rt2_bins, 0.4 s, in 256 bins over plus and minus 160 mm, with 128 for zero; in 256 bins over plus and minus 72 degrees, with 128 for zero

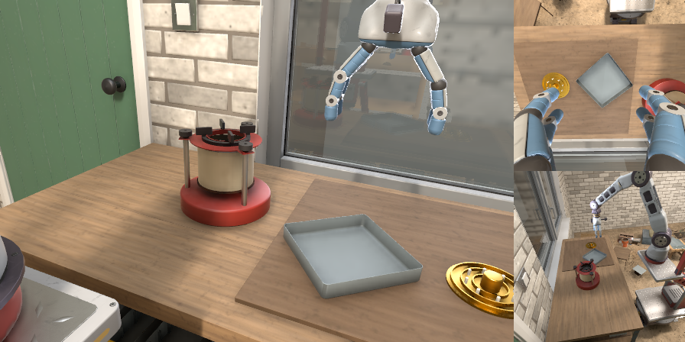R 645 -310 285, 0 0 -100, 1 100 0, 117, tips 18 -67 147, 18 67 147, -18 67 147, -18 -67 147. Camera 119 -330 402, 86 33 -39, 38 -93 4

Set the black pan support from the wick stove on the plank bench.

0 166 205 117 128 128 124 72 128 134 128 128 117 128 128 117 128 128 139 128
